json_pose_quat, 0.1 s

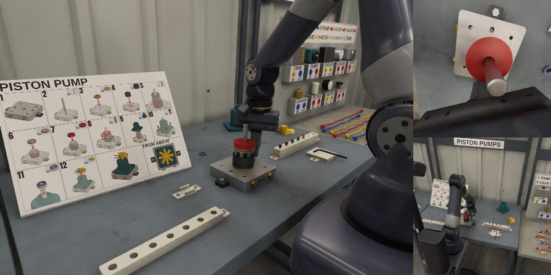R 408 -43 58, 0 0 -100, 87 50 0, 0. Base. Camera -19 519 352, 70 -62 -34, -66 -75 1
{"arm": {"position": [0.408, -0.043, 0.058], "rotation": [0.001, 0.502, 0.865, 0.002], "gripper": 0.000}, "base": [0.000, 0.000, 0.000]}

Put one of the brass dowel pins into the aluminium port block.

{"arm": {"position": [0.407, -0.043, 0.055], "rotation": [0.000, 0.502, 0.865, -0.001]}}
